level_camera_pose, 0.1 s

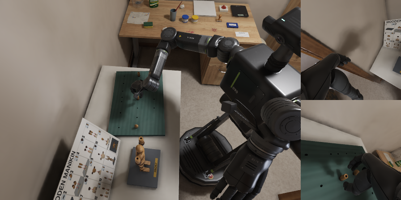R -97 966 688, -4 100 4, -72 -5 69, 41, tips 15 19 124, 24 74 125, 7 74 125, -10 40 66, -21 39 60. L 193 523 95, 0 100 0, 58 0 81, 96, tips 15 12 123, 21 -106 124, 4 -106 125, -13 -107 122, -28 -104 102. Base. Camera 1050, -1 83 55, 100 1 0
R476742422496600504428495569041t500500500i500500500m500500500r500500500l500500500 L548631274500600500558500581096t500500500i500500500m500500500r500500500l500500500 B500500500

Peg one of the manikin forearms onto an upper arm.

R476746422496600504428495569032t500503500i500495500m500495500
